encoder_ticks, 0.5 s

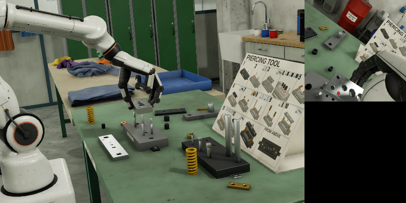R joints -16 -28 133 -34 48 20, 462 80 136, 0 -2 -100, 100 -10 0, 48, tips 21 31 177, 34 100 178, 9 100 178, -15 61 79, -31 59 72. Torso joints 397. Base. Camera 128 -1206 469, 27 93 -24, 95 -30 -9
1866,1734,3562,1666,2597,2280,48,21,31,177,34,100,178,9,100,178,-15,61,79,-31,59,72,397,0,0,2048

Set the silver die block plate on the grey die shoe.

1877,1743,3579,1741,2537,2208,33,24,66,167,32,82,173,8,83,172,-14,61,79,-30,59,72,398,0,0,2048
